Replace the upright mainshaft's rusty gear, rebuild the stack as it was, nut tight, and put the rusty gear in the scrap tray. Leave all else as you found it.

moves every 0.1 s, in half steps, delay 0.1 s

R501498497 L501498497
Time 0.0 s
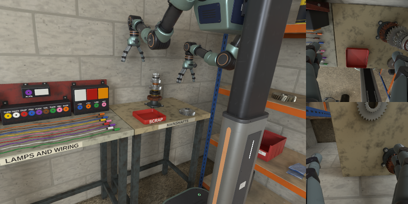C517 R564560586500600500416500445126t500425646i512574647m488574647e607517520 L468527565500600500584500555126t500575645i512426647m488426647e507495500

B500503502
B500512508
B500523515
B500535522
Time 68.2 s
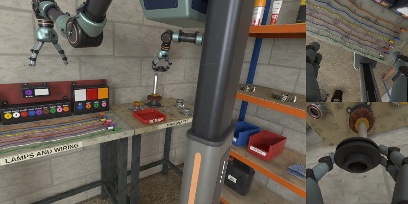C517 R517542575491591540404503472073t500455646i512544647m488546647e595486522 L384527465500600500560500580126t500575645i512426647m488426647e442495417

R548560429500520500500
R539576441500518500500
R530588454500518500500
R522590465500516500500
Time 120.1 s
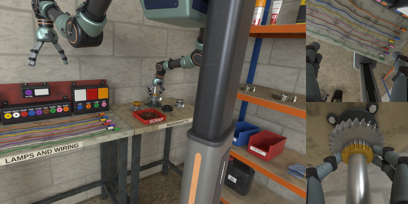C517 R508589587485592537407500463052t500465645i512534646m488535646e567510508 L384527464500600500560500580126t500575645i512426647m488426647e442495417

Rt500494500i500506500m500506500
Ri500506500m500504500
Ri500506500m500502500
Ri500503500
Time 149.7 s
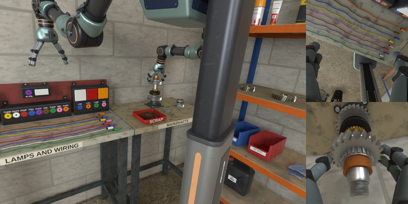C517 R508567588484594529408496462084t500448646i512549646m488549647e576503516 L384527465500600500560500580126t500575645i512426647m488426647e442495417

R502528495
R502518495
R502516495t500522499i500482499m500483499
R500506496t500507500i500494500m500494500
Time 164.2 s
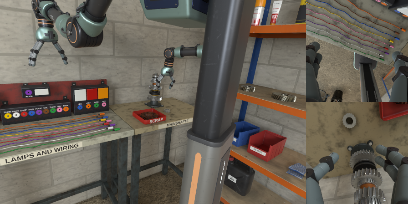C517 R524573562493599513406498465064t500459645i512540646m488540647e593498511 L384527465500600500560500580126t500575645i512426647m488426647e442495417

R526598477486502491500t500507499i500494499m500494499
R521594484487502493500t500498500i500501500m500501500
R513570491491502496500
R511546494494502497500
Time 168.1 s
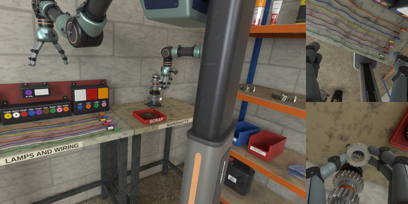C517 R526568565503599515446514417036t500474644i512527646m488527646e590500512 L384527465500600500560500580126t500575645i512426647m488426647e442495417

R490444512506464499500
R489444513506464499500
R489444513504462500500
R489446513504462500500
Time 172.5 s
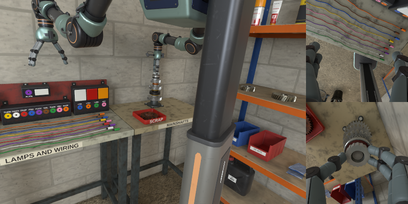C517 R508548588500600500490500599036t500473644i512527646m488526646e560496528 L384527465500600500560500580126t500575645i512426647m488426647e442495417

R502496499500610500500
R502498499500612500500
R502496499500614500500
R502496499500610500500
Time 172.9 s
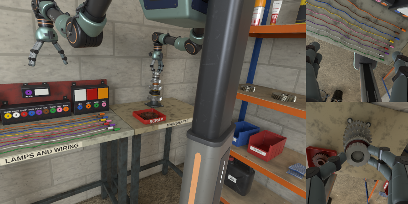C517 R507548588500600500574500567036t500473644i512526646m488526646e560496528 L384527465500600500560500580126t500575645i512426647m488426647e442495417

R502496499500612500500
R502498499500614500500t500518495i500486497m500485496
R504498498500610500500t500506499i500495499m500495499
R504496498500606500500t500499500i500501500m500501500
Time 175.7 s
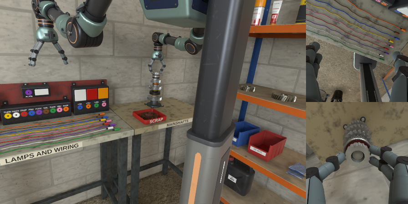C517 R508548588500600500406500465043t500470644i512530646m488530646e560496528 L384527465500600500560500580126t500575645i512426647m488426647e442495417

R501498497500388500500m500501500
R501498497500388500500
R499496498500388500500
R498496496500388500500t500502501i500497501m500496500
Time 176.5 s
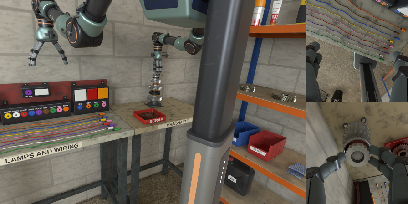C517 R508548588500600500543500410040t500471646i512528647m488528647e560496528 L384527465500600500560500580126t500575645i512426647m488426647e442495417

Rt500519493i500485496m500486496
Rt500526490i500480494m500480494
R503496496500508500500m500481494
R503496496501544502500t500525491i500480494m500480494
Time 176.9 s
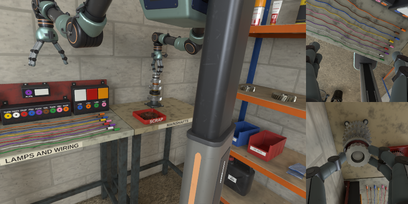C517 R508548588500600500552500414036t500473645i512526646m488527646e559496528 L384527465500600500560500580126t500575645i512426647m488426647e442495417

R503496496501582502500
R503496496500600500500
R503496496500602500500
R501496497502604499500
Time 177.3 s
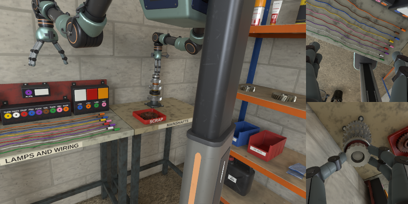C517 R508548588500600500503500400036t500473645i512526646m488527646e560496528 L384527465500600500560500580126t500575645i512426647m488426647e442495417

R501496497502604499500
R501496497500604500500
R501496497500606500500
R501496497500604500500
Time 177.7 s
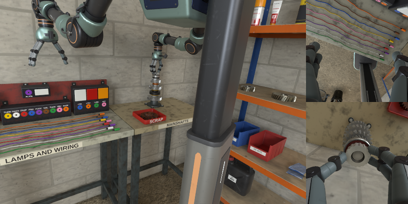C517 R508548588500600500440500420036t500473645i512526646m488527646e560496528 L384527465500600500560500580126t500575645i512426647m488426647e442495417

R501496497502606499500
R501496497502604499500
R501496497502604499500
R501496497500604500500
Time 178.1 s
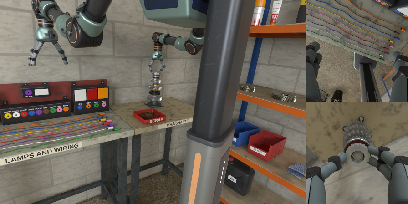C517 R508548588500600500400500496036t500473645i512526646m488527646e560496528 L384527465500600500560500580126t500575645i512426647m488426647e442495417

R501496497500606500500
R501496497502606499500
R501496497502606499500
R501496497500606500500
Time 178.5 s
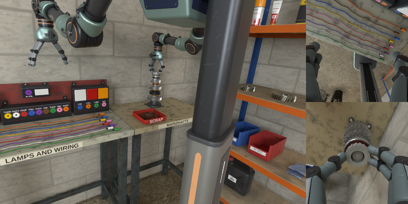C517 R508548588500600500426500567036t500473645i512526646m488526646e560496527 L384527465500600500560500580126t500575645i512426647m488426647e442495417

R502496499500604500500
R502496499500604500500
R501496497502606499500
R501496497500606500500
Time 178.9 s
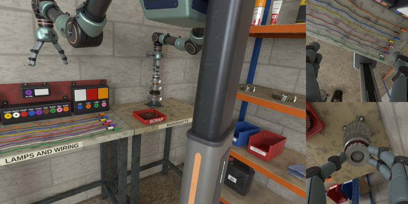C517 R508548588500600500494500600036t500473645i512526646m488526646e560496528 L384527465500600500560500580126t500575645i512426647m488426647e442495417

R502496499500606500500
R502496499500604500500
R501496497500604500500
R501496497500604500500
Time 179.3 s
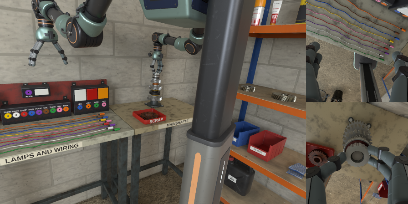C517 R508548588500600500567500574036t500473645i512526646m488526646e560496528 L384527465500600500560500580126t500575645i512426647m488426647e442495417

R501496497500604500500
R503496496500604500500
R503496496502604499500t500519493i500486496m500485496
R503496496502606499500t500507498i500495499m500495499
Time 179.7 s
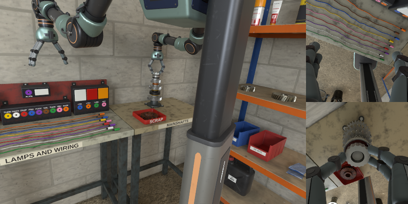C517 R508549588500600499600500506036t500473645i512526646m488526646e560496528 L384527465500600500560500580126t500575645i512426647m488426647e442495417

R503496496500598500500t500499500i500501500m500501500
R501496497500560500500t500498500i500502500m500502500
R501496497500516500500t500497500i500503500m500503500
R501498497500458500500
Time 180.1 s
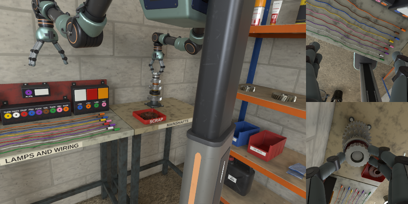C517 R508548588500600500583500445040t500470645i512527646m488528647e560496528 L384527465500600500560500580126t500575645i512426647m488426647e442495417

R500498496500412500500t500499500
R500496496500390500500i500501500m500501500
R500496496500388500500
R502498495500386500500i500501500
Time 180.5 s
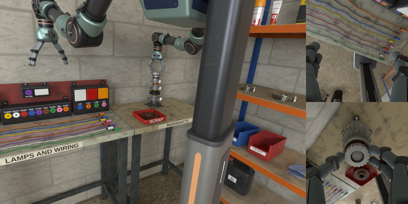C517 R508548588500600500599500483044t500469645i512529646m488530647e559496528 L384527465500600500560500580126t500575645i512426647m488426647e442495417

R502498495500388500500i500501500m500501500
R503496496500388500500
R501496497500388500500t500499500
R501498497500390500500
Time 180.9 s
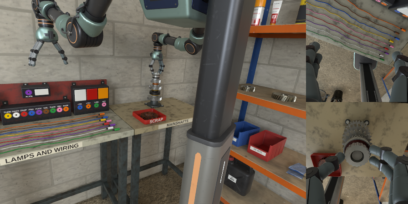C517 R508548588500600500571500570045t500469645i512530646m488530647e560496527 L384527465500600500560500580126t500575645i512426647m488426647e442495417

R503498496500388500500
R503498496500386500500i500501500
R503496496500386500500
R501496497500388500500
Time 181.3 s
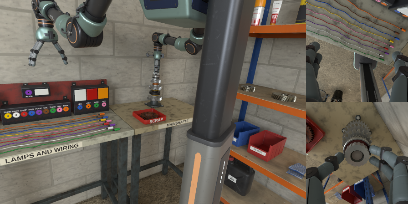C517 R508549588500600500496500600046t500468645i512530646m488531647e560496527 L384527465500600500560500580126t500575645i512426647m488426647e442495417

R501496497500388500500
R501496497500388500500
R501498497500388500500
R501498497500386500500
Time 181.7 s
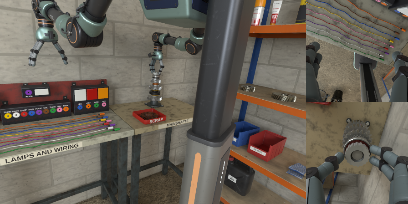C517 R508548588500600500423500564046t500468645i512531646m488531647e560496527 L384527465500600500560500580126t500575645i512426647m488426647e442495417

R501496497500386500500
R501496497500388500500
R501496497500390500500
R501498497500388500500
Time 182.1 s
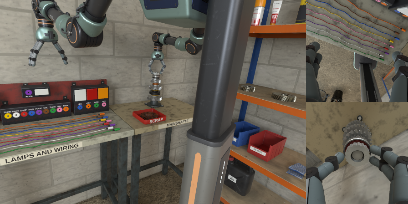C517 R508548588500600500401500486046t500468645i512531646m488531647e560496528 L384527465500600500560500580126t500575645i512426647m488426647e442495417

R501498497500386500500
R501496497500386500500
R501496497500390500500
R501498497500390500500
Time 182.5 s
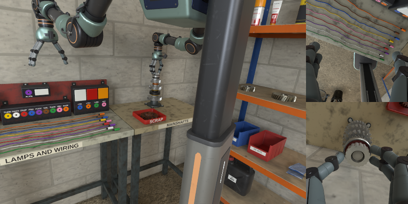C517 R508548588500600500445500417046t500468645i512531646m488531647e560496528 L384527465500600500560500580126t500575645i512426647m488426647e442495417

R500498496500390500500t500504500i500496500m500496500
R500496496502390499500m500495500
R498496496502396499500t500504500i500496500
R500498496500434500500t500499500i500496500m500501500
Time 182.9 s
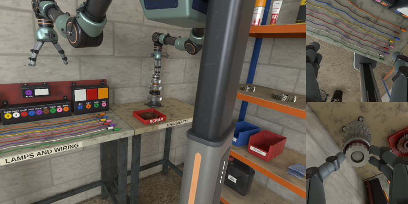C517 R508548588500600499514499401043t500469645i512530646m488529647e560496528 L384527465500600500560500580126t500575645i512426647m488426647e442495417

Rt500505499m500497499
R502498499500496500500t500515496i500489497m500489497
Rt500525492i500483495m500481495
R501496497t500525491i500481494m500480494
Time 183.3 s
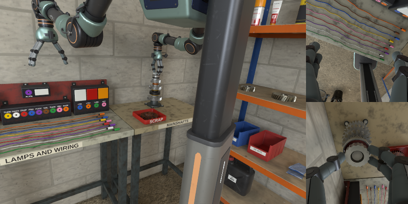C517 R508549588500600500552500414038t500472645i512527646m488527646e559496528 L384527465500600500560500580126t500575645i512426647m488426647e442495417

R503496496501508502500t500525491i500480494m500479494
R503496496501546502500
R503496496500588500500
R503496496500608500500t500525490
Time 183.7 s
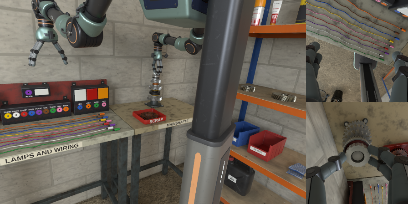C517 R508549588500600500539500408036t500473645i512526646m488526646e560496528 L384527465500600500560500580126t500575645i512426647m488426647e442495417

R501496497500610500500
R501496497500612500500
R503496496502612499500
R501496497502614499500
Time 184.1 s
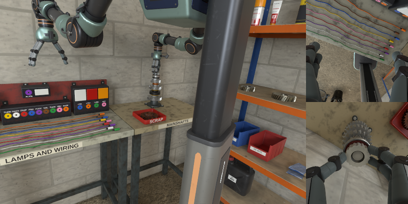C517 R508549588500600500460499408036t500473645i512526646m488527646e560496528 L384527465500600500560500580126t500575645i512426647m488426647e442495417

R501496497500614500500
R501496497500612500500
R501496497500614500500
R501496497500612500500
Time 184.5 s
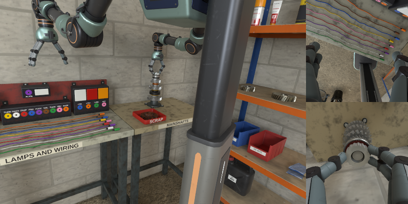C517 R508549588500600500409500459036t500473645i512526646m488527646e560496528 L384527465500600500560500580126t500575645i512426647m488426647e442495417

R501496497502610499500
R501496497502614499500
R501496497500614500500
R501496497500614500500
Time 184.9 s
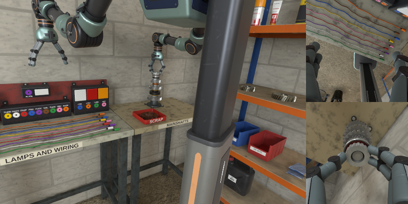C517 R508549588500600500413500549036t500473645i512526646m488526646e560496527 L384527465500600500560500580126t500575645i512426647m488426647e442495417

R501496497500610500500
R501496497500612500500
R501496497500612500500
R501496497500614500500
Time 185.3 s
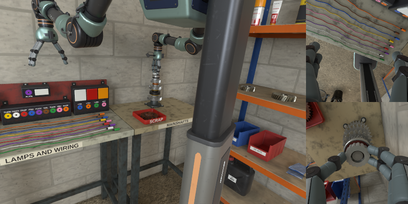C517 R508549588500600500478500598036t500473645i512526646m488526646e560496527 L384527465500600500560500580126t500575645i512426647m488426647e442495417

R502496499500612500500
R502496499500612500500
R502496499500614500500
R502496499500612500500
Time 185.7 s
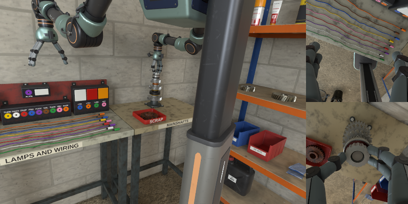C517 R508549588500600500550500587036t500473645i512526646m488526646e560496527 L384527465500600500560500580126t500575645i512426647m488426647e442495417

R501496497500612500500
R501496497500612500500
R502496499500614500500t500519494i500485496m500484496
R504496498500610500500t500507498i500495499m500495499
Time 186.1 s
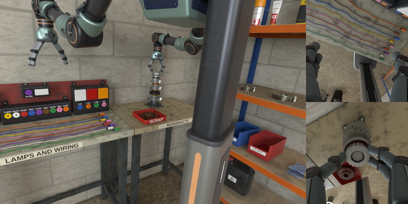C517 R507549588500600500599500510036t500473645i512526646m488526646e560496527 L384527465500600500560500580126t500575645i512426647m488426647e442495417

R503496496500604500500t500499500i500501500m500501500
R503496496500566500500t500498500i500502500m500502500
R501498497500518500500t500497500i500503500m500503500
R501498497500458500500
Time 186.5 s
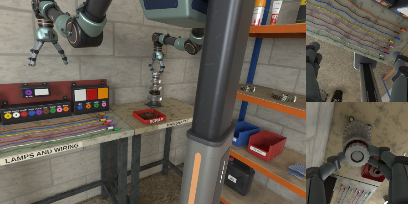C517 R508549588500600500583500444040t500471645i512527646m488528647e560496528 L384527465500600500560500580126t500575645i512426647m488426647e442495417

R500498496500412500500
R500496496500390500500i500501500m500501500
R500496496500386500500t500501500i500501500
R500496496501390502500t500501500i500501500
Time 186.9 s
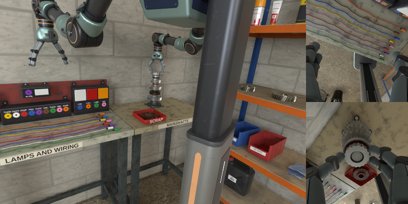C517 R508549588500600499600500495044t500469645i512529646m488530647e559496528 L384527465500600500560500580126t500575645i512426647m488426647e442495417

R502498495501390502500t500499500i500501500
R503498496500388500500t500499500
R503498496500388500500i500501500
R500496496500388500500
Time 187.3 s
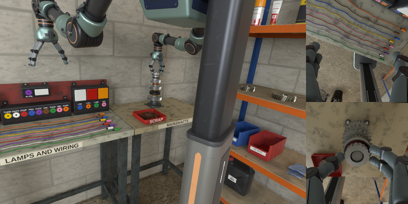C517 R508549588500600500572500570045t500468645i512530646m488530647e560496528 L384527465500600500560500580126t500575645i512426647m488426647e442495417

R501496497500390500500
R501496497500388500500
R503498496500390500500
R503498496500388500500
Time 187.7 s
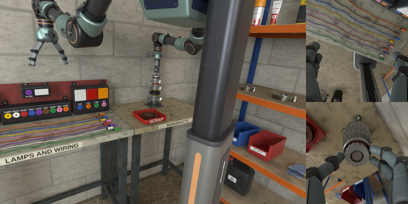C517 R508549588500600500496500600045t500468645i512531646m488530647e560496528 L384527465500600500560500580126t500575645i512426647m488426647e442495417

R503496496500386500500
R501496497500386500500
R501498497500388500500
R501498497500388500500
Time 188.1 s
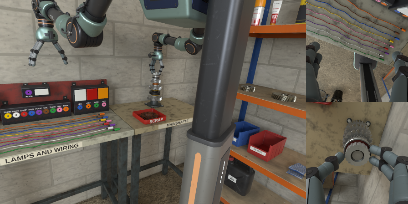C517 R508549588500600500430500571045t500468645i512531646m488530647e560496527 L384527465500600500560500580126t500575645i512426647m488426647e442495417

R501498497500390500500
R501496497500388500500
R501496497500390500500
R501496497500388500500
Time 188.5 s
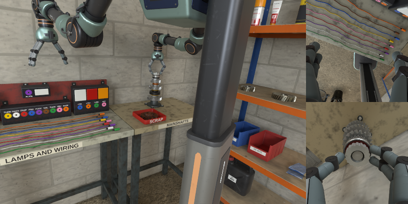C517 R508549588500600500401500486045t500468645i512531646m488530647e560496527 L384527465500600500560500580126t500575645i512426647m488426647e442495417

R501498497500388500500
R501498497500386500500
R501496497500390500500
R501496497500390500500
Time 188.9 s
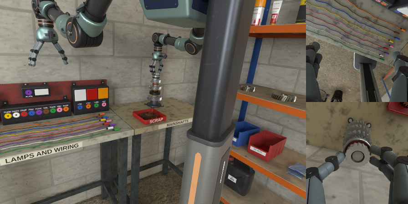C517 R508549588500600500445500417045t500468645i512531646m488530647e560496527 L384527465500600500560500580126t500575645i512426647m488426647e442495417

R501496497500388500500t500504500i500496500m500496500
R500498496500386500500i500495500m500495500
R500498496500396500500t500504500m500495500
R500498496500434500500t500499500i500499500m500501500
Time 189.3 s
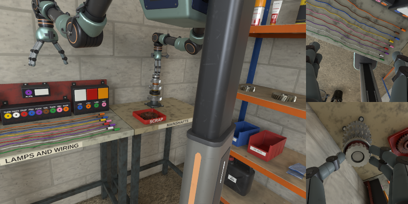C517 R508549588500600500524500403041t500470645i512528646m488528647e560496528 L384527465500600500560500580126t500575645i512426647m488426647e442495417

R501496497t500509498i500494499m500494499
R501496497500496500500t500519494i500487496m500486496
Rt500527490i500481494m500479493
hold
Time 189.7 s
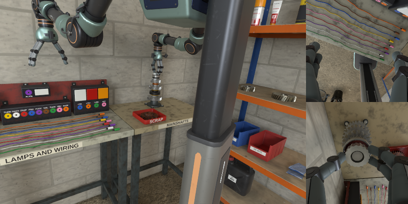C517 R508549588500600500552500414038t500472645i512526646m488527647e560496528 L384527465500600500560500580126t500575645i512426647m488426647e442495417

R501496497500508500500i500481494m500479493
R503496496500546500500
R503496496503588501500
R503496496503608501500i500481494
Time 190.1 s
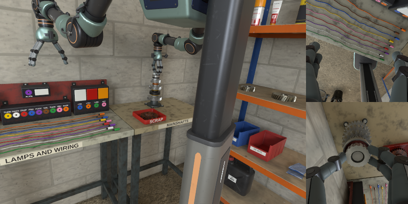C517 R508549588500600499539499408036t500473645i512526646m488526646e559496528 L384527465500600500560500580126t500575645i512426647m488426647e442495417

R503496496500614500500
R501496497500612500500
R501496497500612500500
R501496497500614500500
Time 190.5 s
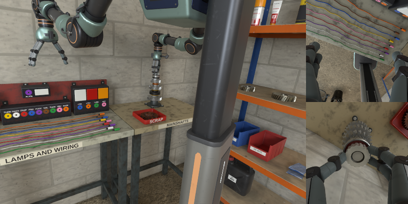C517 R508549588500600500460500408036t500473645i512526646m488527646e560496528 L384527465500600500560500580126t500575645i512426647m488426647e442495417

R501496497500610500500
R501496497502610499500
R501496497502612499500
R501496497502612499500
